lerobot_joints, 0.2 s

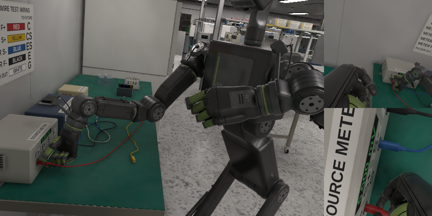R joints 43 0 -9 60 6 -77 153, 687 -151 44, 78 39 -49, -32 -42 -85, 0, tips 17 36 106, 18 57 108, 6 45 64, -10 42 57, -22 41 51. L joints 25 71 -8 119 -71 54 -144, 419 205 334, -11 -81 -58, -98 19 -8, 14, tips 17 -27 107, 18 -67 108, 6 -44 74, -10 -40 66, -21 -39 60. Torso joints 441. Base. Camera 831 623 512, -56 -77 -31, -83 55 13
{"right_j1.pos": 43.0, "right_j2.pos": -0.3, "right_j3.pos": -9.4, "right_j4.pos": 60.1, "right_j5.pos": 6.2, "right_j6.pos": -76.6, "right_j7.pos": 152.9, "right_grip.pos": 0, "right_thumb_x.pos": 16.6, "right_thumb_y.pos": 35.5, "right_thumb_z.pos": 106.1, "right_index_x.pos": 18.4, "right_index_y.pos": 56.8, "right_index_z.pos": 108.0, "right_middle_x.pos": 6.3, "right_middle_y.pos": 44.8, "right_middle_z.pos": 64.0, "right_ring_x.pos": -10.2, "right_ring_y.pos": 42.5, "right_ring_z.pos": 56.7, "right_little_x.pos": -22.1, "right_little_y.pos": 40.8, "right_little_z.pos": 51.1, "left_j1.pos": 25.3, "left_j2.pos": 70.5, "left_j3.pos": -7.8, "left_j4.pos": 119.0, "left_j5.pos": -70.5, "left_j6.pos": 54.1, "left_j7.pos": -144.0, "left_grip.pos": 14, "left_thumb_x.pos": 17.3, "left_thumb_y.pos": -26.6, "left_thumb_z.pos": 106.7, "left_index_x.pos": 17.7, "left_index_y.pos": -67.4, "left_index_z.pos": 107.6, "left_middle_x.pos": 6.2, "left_middle_y.pos": -43.5, "left_middle_z.pos": 73.9, "left_ring_x.pos": -9.9, "left_ring_y.pos": -40.3, "left_ring_z.pos": 65.9, "left_little_x.pos": -21.4, "left_little_y.pos": -39.2, "left_little_z.pos": 59.9, "t1.pos": 440.7, "forward.pos": 0.0, "left.pos": 0.0, "turn_left.pos": 0.0}

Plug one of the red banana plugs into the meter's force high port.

{"right_j1.pos": 42.3, "right_j2.pos": -0.1, "right_j3.pos": -9.3, "right_j4.pos": 61.8, "right_j5.pos": 6.2, "right_j6.pos": -77.6, "right_j7.pos": 153.0, "right_grip.pos": 9, "right_thumb_x.pos": 17.7, "right_thumb_y.pos": 29.0, "right_thumb_z.pos": 106.1, "right_index_x.pos": 17.4, "right_index_y.pos": 65.4, "right_index_z.pos": 107.4, "right_middle_x.pos": 6.3, "right_middle_y.pos": 44.4, "right_middle_z.pos": 70.3, "right_ring_x.pos": -10.2, "right_ring_y.pos": 40.0, "right_ring_z.pos": 64.3, "right_little_x.pos": -21.0, "right_little_y.pos": 39.4, "right_little_z.pos": 57.3, "left_j1.pos": 25.3, "left_j2.pos": 70.5, "left_j3.pos": -7.8, "left_j4.pos": 119.0, "left_j5.pos": -70.6, "left_j6.pos": 54.1, "left_j7.pos": -143.9, "left_grip.pos": 14, "left_thumb_x.pos": 17.3, "left_thumb_y.pos": -26.6, "left_thumb_z.pos": 106.7, "left_index_x.pos": 17.7, "left_index_y.pos": -67.5, "left_index_z.pos": 107.7, "left_middle_x.pos": 6.1, "left_middle_y.pos": -43.5, "left_middle_z.pos": 74.0, "left_ring_x.pos": -9.9, "left_ring_y.pos": -40.4, "left_ring_z.pos": 66.0, "left_little_x.pos": -21.1, "left_little_y.pos": -39.2, "left_little_z.pos": 60.0, "t1.pos": 440.7, "forward.pos": -0.1, "left.pos": 0.0, "turn_left.pos": 0.0}
